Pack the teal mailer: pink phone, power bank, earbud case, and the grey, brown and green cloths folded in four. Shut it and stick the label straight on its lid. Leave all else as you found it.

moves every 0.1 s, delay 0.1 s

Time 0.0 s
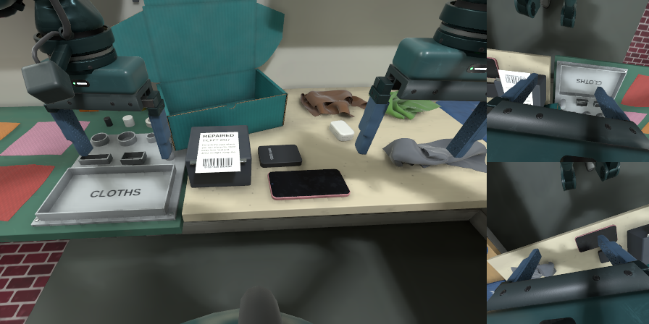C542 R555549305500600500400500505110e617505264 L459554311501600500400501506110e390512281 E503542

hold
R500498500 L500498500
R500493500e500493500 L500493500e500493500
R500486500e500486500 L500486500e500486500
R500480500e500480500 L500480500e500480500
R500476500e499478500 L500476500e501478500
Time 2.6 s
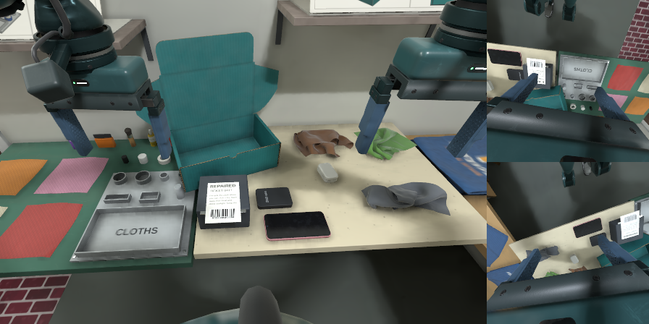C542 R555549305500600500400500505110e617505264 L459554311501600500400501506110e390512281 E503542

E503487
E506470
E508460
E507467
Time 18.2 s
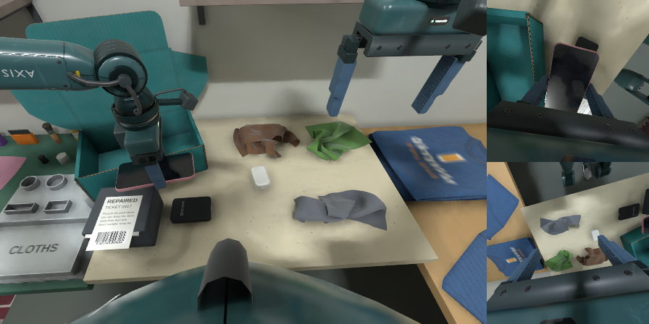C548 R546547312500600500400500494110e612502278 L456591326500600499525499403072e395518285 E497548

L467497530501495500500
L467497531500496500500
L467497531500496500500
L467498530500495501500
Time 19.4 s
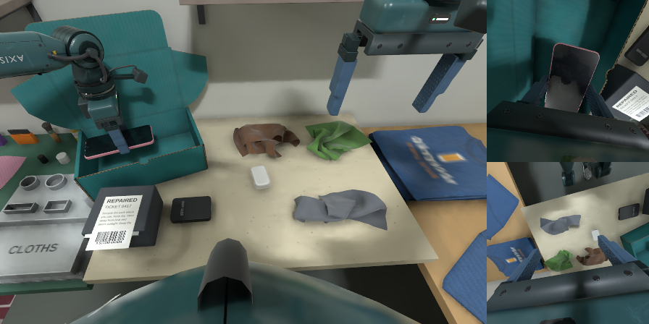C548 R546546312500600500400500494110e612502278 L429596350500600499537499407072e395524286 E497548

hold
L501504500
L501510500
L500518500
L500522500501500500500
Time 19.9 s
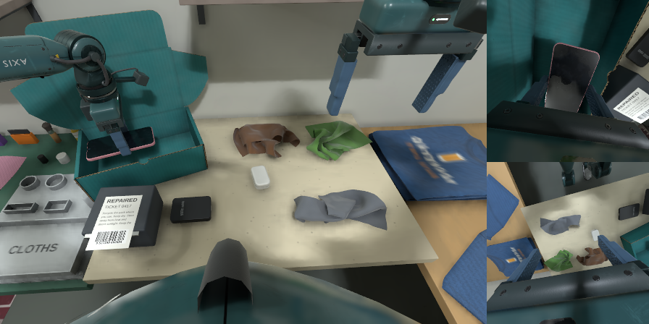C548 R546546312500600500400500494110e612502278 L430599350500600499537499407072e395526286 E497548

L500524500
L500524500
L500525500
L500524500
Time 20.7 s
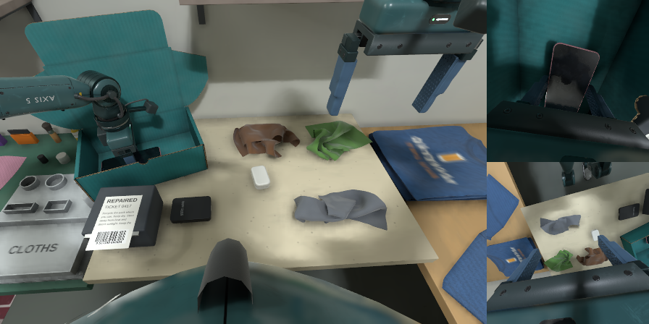C548 R546546312500600500400500494110e612502278 L430617350500600500537500407072e397534288 E497548

hold
hold
hold
L500500500
L500502500
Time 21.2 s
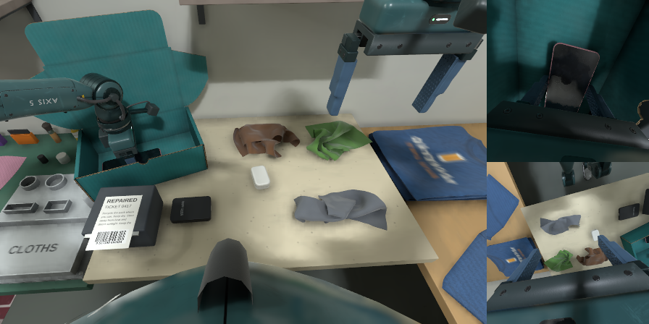C548 R546546312500600500400500494110e612502278 L430617350500600500538500407072e397534289 E497548

L500503500
L500503500
L500503500
L500503499
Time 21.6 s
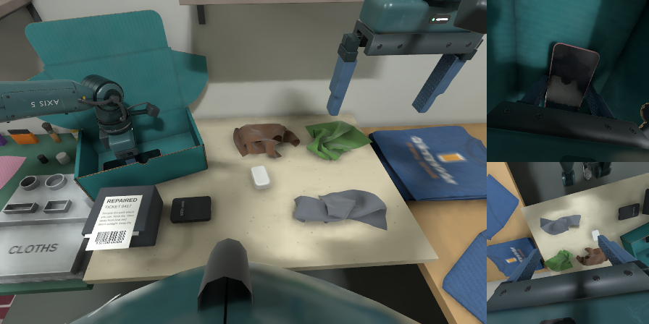C548 R546546312500600500400500494110e612502278 L430619350500600500538500407072e397535289 E497548

L500502499
L500502500
L500503500
L501503500
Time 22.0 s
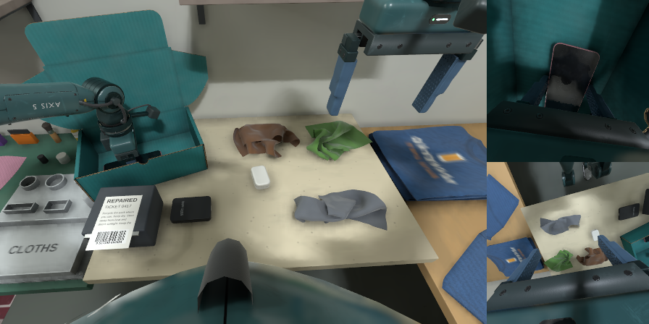C548 R546546312500600500400500494110e612502278 L430620350500600500538500407072e397535289 E497548

L500502500
L500502500
L500499500
hold
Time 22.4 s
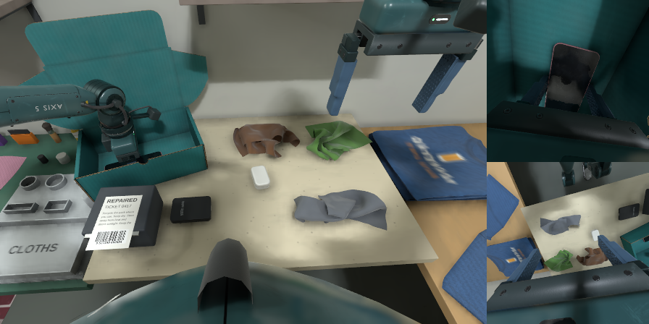C548 R546546312500600500400500494110e612502278 L430621350500600500538501407072e397536289 E497548

hold
hold
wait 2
L500500500500500500510
hold
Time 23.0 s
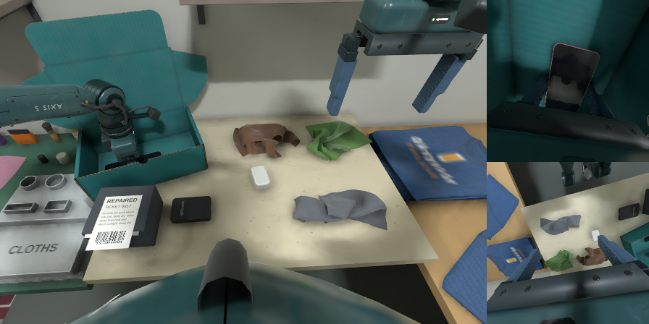C548 R546546312500600500400500494110e612502278 L430621350500600500538500407072e398536289 E497548

hold
hold
hold
hold
L500492500
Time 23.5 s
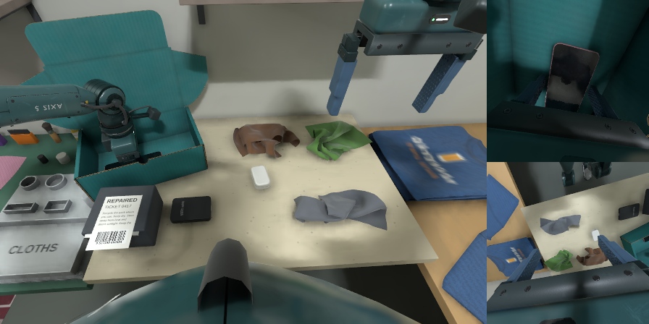C548 R546546312500600500400500494110e612502278 L430621350500600500538500407082e397536289 E497548

L500482500
L500470500
L500464499
L501460499
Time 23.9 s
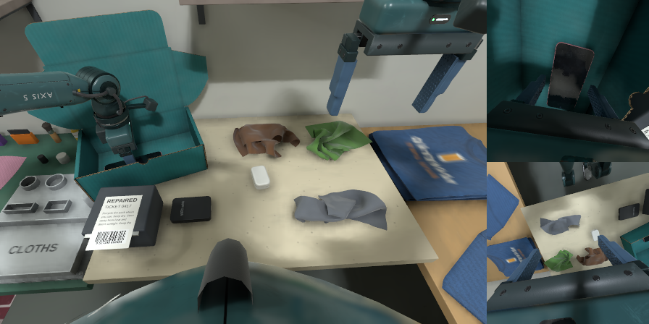C548 R546546312500600500400500494110e612502278 L430610350500600500537500407082e396531287 E497548

L502461498500501500500
L506466495
L512473491500502500500
L519480485500504500500
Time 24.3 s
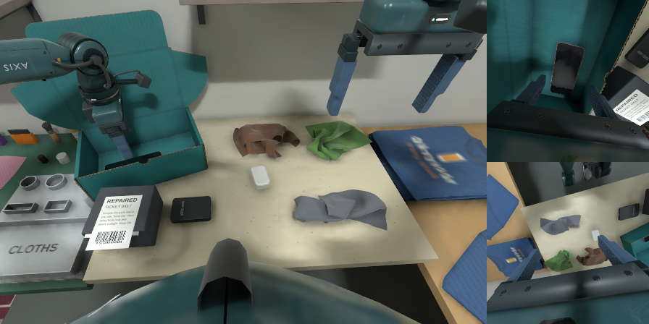C548 R546546312500600500400500494110e612502278 L432595348500600501536501407082e394524285 E497548

L525486480500505500500
L530493476499506500500e501489498
L535498473499507500500
L538501470500508500500
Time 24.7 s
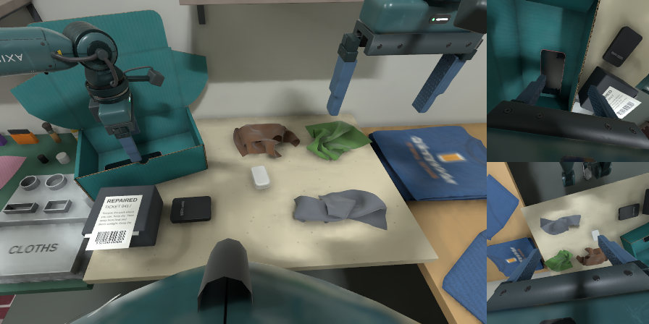C548 R546546312500600500400500494110e612502278 L444592339500600500528501404082e394520285 E497548

L539501469500508499500
L538502470500508499500
L536504472499507500500
L531509475499507500500
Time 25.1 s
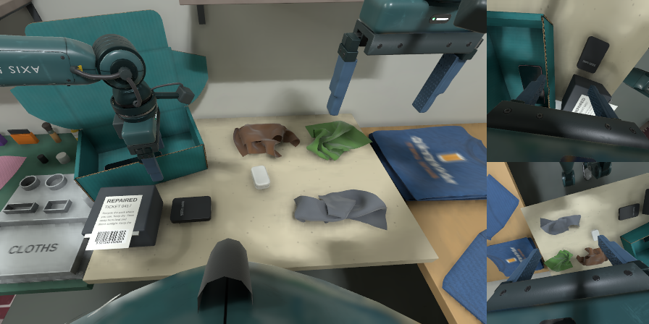C548 R546546312500600500400500494110e612502278 L460592326500600501517501401082e398519287 E497548

L526514478500506500500
L519521483500504499500
L514526487500503499500
L508530491500503500500e507511507
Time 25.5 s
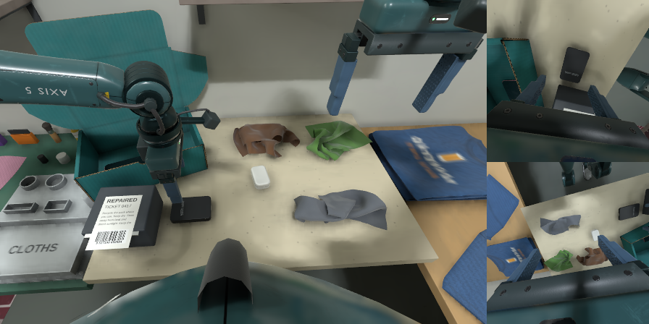C548 R546546312500600500400500494110e612502278 L469600319500600501510501401082e402522291 E497548

L505532494e508511507
L503528496500501500500
L502520497500501500500
L501510498
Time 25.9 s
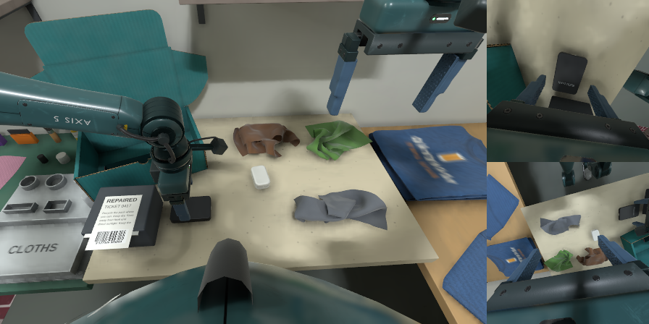C548 R546546312500600500400500494110e612502278 L470611316500600500508500400082e405526293 E497548

hold
hold
hold
L502503501
L504507501499500500500
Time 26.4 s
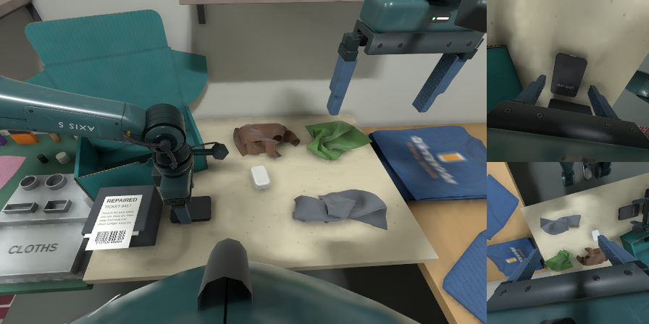C548 R546546312500600500400500494110e612502278 L471613316500600501507501400082e405527294 E497548

L506511501
L506514501
L504514501
L502511501
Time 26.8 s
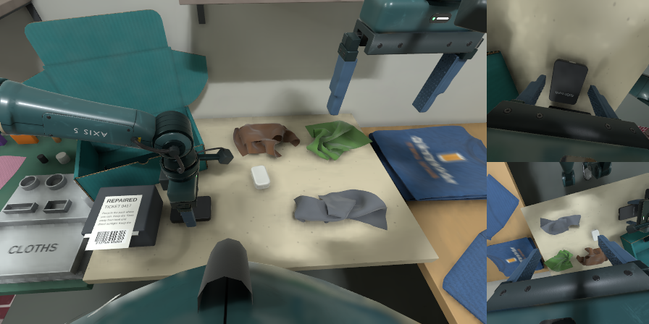C548 R546546312500600500400500494110e612502278 L473618317500600500507500400082e408531296 E497548

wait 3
L500500500500500500460
L500500500500500500460
L500500500500500500460
hold
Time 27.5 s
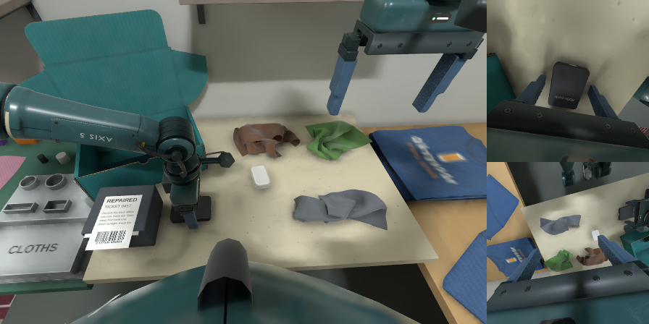C548 R546546312500600500400500494110e612502278 L473619317500600500507500400082e409531296 E497548

hold
L500500500500500500460
L500500500500500500460
L500500500500500500460
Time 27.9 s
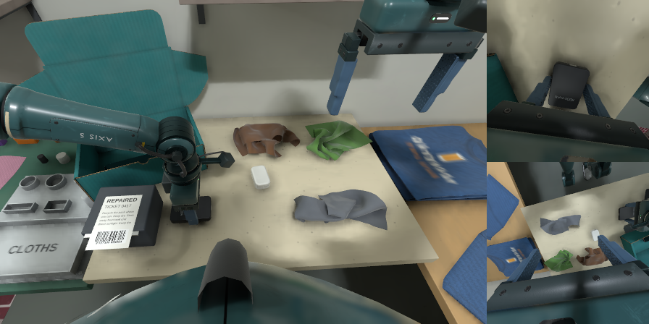C548 R546546312500600500400500494110e612502278 L473619317500600500507500400062e409531296 E497548

L500500500500500500490
L500500500500500500490
L500500500500500500490
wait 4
L500493500
L500485500
L500476502500501500500
L499471503500503500500
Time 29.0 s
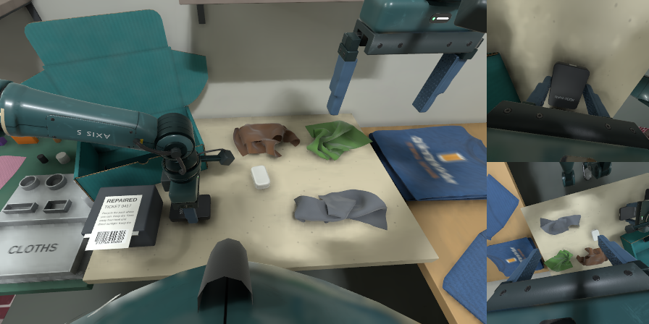C548 R546546312500600500400500494110e612502278 L473615317500600500507500400062e408529295 E497548

L499468508500508500500
L499469512499513500500
L500471515499516500500
L499473516500517500500
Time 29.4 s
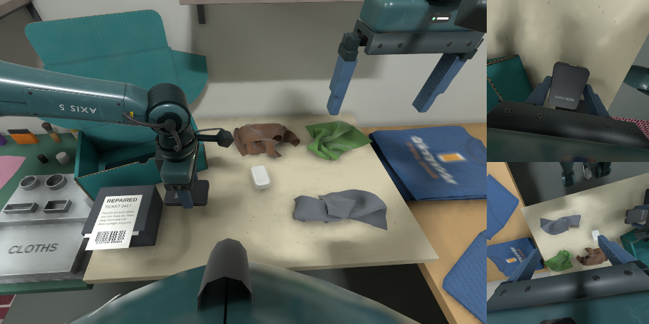C548 R546546312500600500400500494110e612502278 L473603320500600499494499400062e407523294 E497548

L497476518500517500500
L494479521500517500500
L492484524500517500500e502494500
L490489526500517500500e501497500
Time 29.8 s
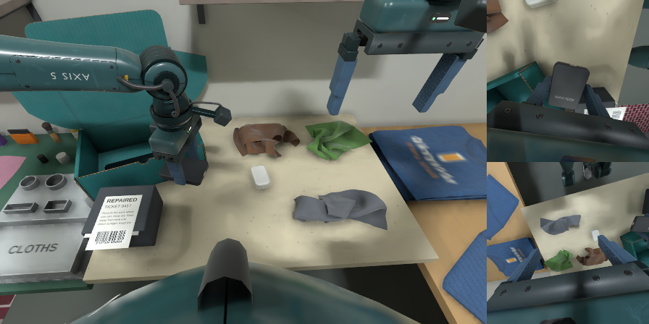C548 R546546312500600500400500494110e612502278 L471594327500600499472499404062e407521293 E497548

L487493529500517500500e502500501
L485497530500517500500
L484499531500518500500
L483499532501518500500
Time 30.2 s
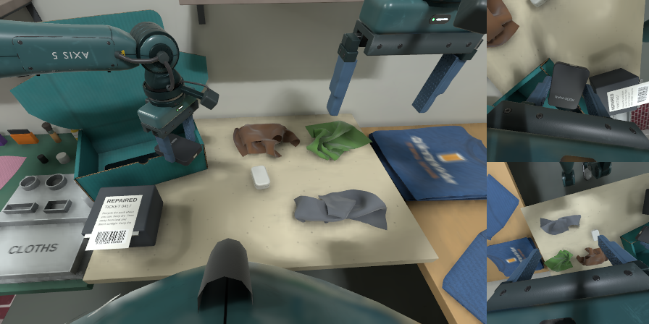C548 R546546312500600500400500494110e612502278 L466591341500600499447499415062e408522294 E497548

L483498532501517500500
L484499532500517500500
L484499532500518500500
L483499531501518500500
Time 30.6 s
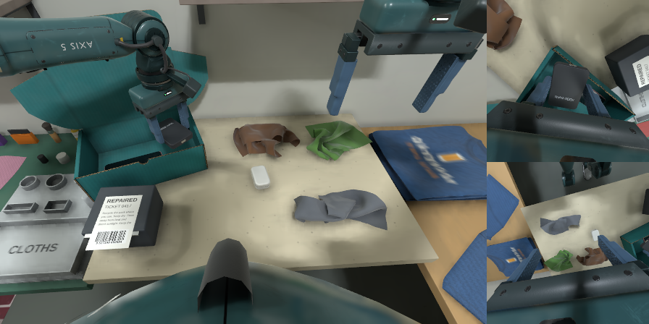C548 R546546312500600500400500494110e612502278 L460591352501600499430500429062e411524296 E497548

L484499530501517500500
L485501529500516500500
L489508523500515501500
L493515515501513501500
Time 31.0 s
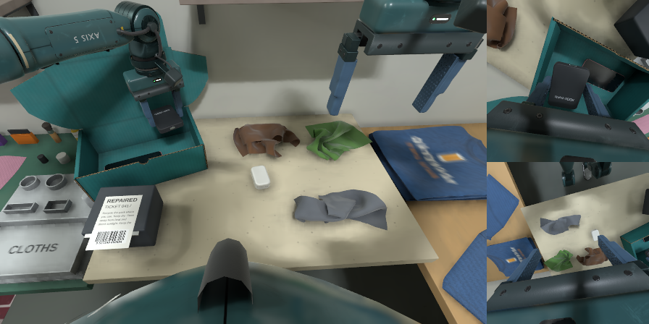C548 R546546312500600500400500494110e612502278 L452591366501600499413500450062e419529300 E497548

L496517508501510500500
L498514504501507500500
L500508501500504500500
hold
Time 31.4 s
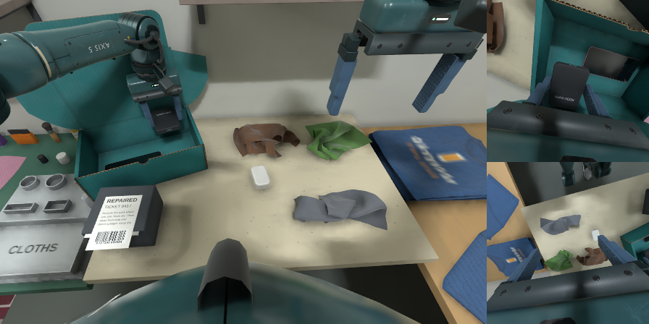C548 R546546312500600500400500494110e612502278 L451597369500600500407500462062e421532301 E497548

L500500500
hold
hold
L501503499
L501508498
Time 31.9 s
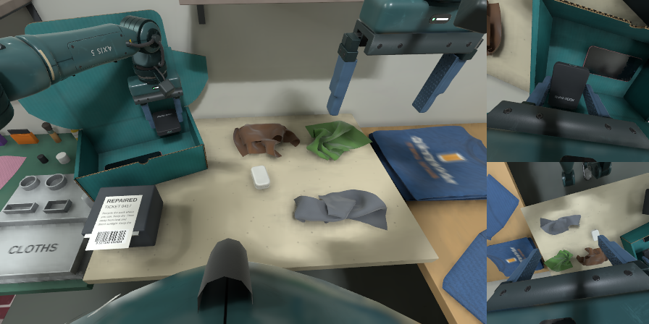C548 R546546312500600500400500494110e612502278 L451598369500600500407500463062e421533301 E497548

L501515498
L501519498
L501521499501500500500
L501521500
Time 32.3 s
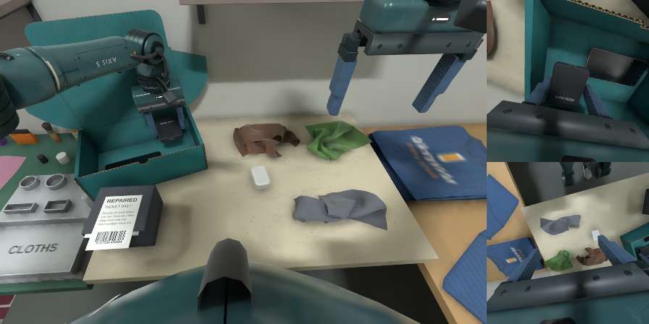C548 R546546312500600500400500494110e612502278 L451604369500600500407500463062e421535301 E497548

L500522499
L500521500
L500517500
L500512501
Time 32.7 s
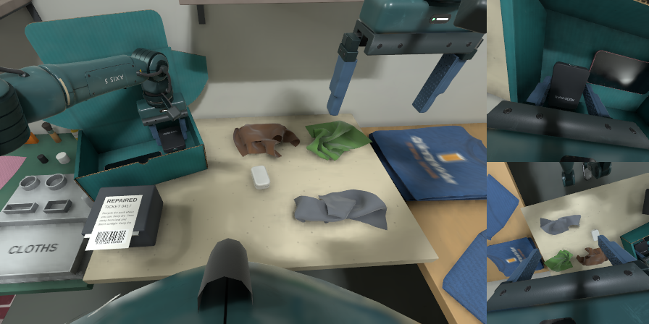C548 R546546312500600500400500494110e612502278 L451613369500600500407500463062e422540301 E497548

hold
hold
L500499500
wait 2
L500501500
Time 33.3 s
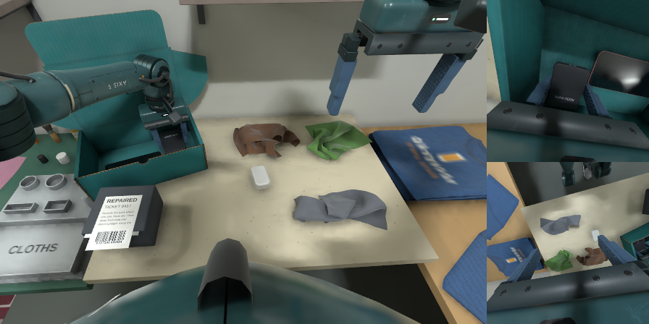C548 R546546312500600500400500494110e612502278 L451616369500600501407501463062e423542301 E497548

L500502500
L501503500
L500503500
L500503500
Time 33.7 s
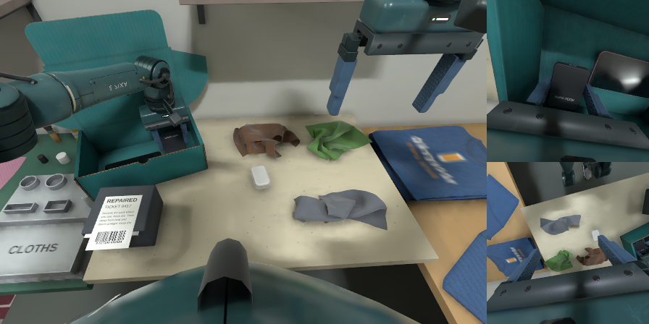C548 R546546312500600500400500494110e612502278 L451617369500600501407501463062e423542301 E497548

L500503500
L500504500
L500504500
L500503500
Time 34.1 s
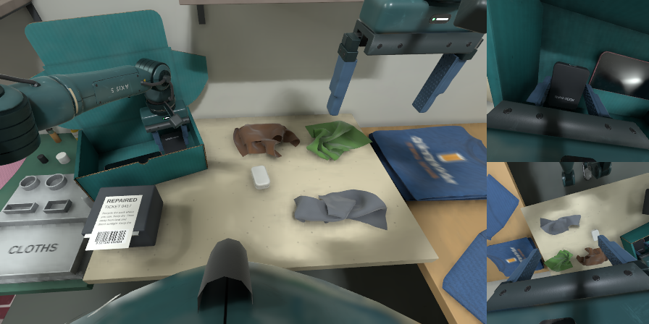C548 R546546312500600500400500494110e612502278 L451619369500600501407501463062e423543301 E497548

L500503500
L500503500
L500500500
hold
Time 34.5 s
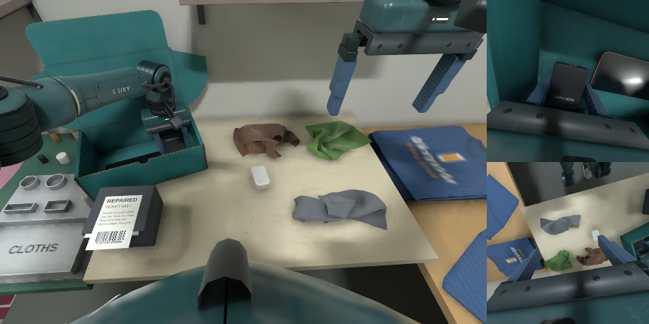C548 R546546312500600500400500494110e612502278 L451619369500600501407500463062e424544301 E497548

hold
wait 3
L500500500500500500510
L500500500500500500507
hold
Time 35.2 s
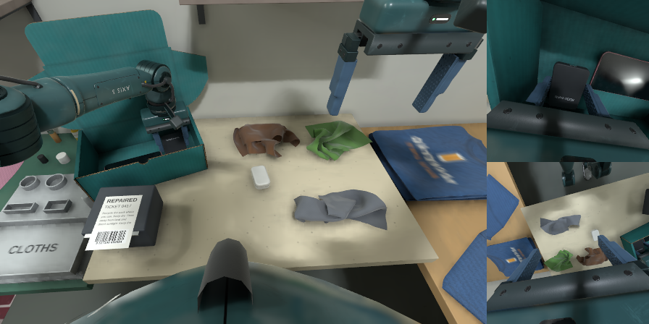C548 R546546312500600500400500494110e612502278 L451619369500600501407501463071e424544301 E497548

hold
hold
hold
L500492499
L500482499
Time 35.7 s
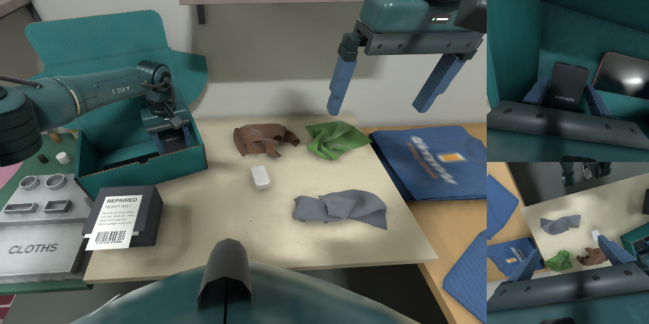C548 R546546312500600500400500494110e612502278 L451618368500600501407500463069e423543301 E497548

L500471499
L501464499
L502461498499499500500
L503463497499498500516
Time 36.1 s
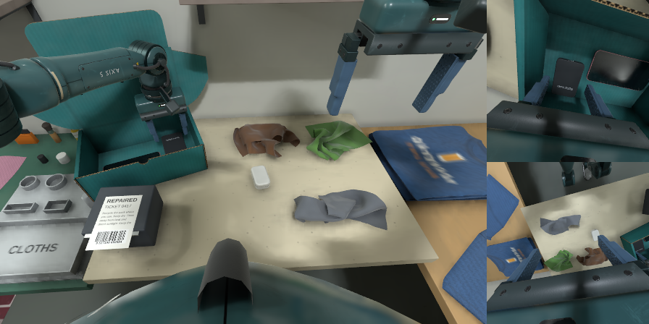C548 R546546312500600500400500494110e612502278 L452604368500600501407500462069e420536301 E497548

L507469495500496500500
L511474493500494500500
L515481491500491500500
L519487490500488500500
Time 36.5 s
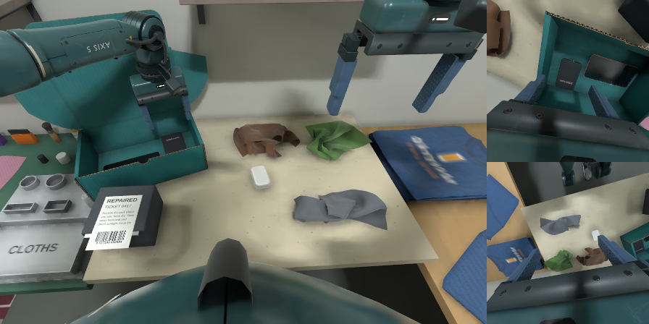C548 R546546312500600500400500494110e612502278 L456593365500600501411500455085e419529300 E497548

L523493488499485500500
L526498486499484500500
L528500485500483500500
L528500484500483500500
